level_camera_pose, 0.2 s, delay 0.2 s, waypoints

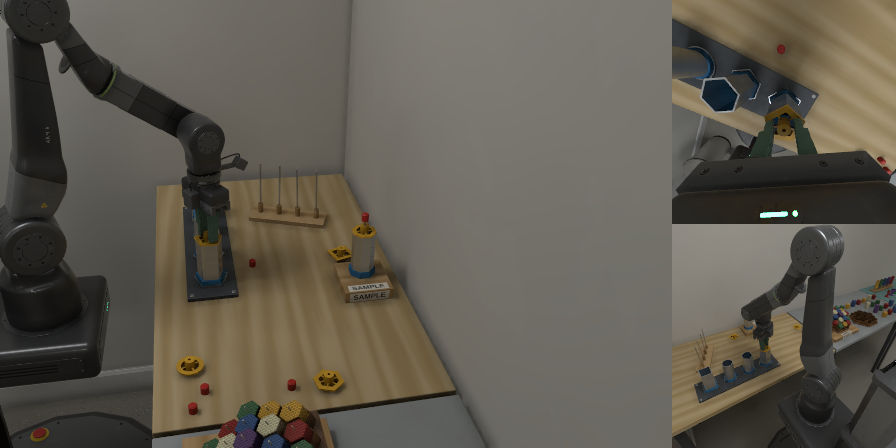R -249 739 1211, 0 100 0, 69 0 -72, 28. Base. Camera 1672, 2 50 86, 100 -4 0
R438685553500600500569500428028 B500500500

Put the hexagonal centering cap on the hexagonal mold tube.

R439679551500600500569500427032
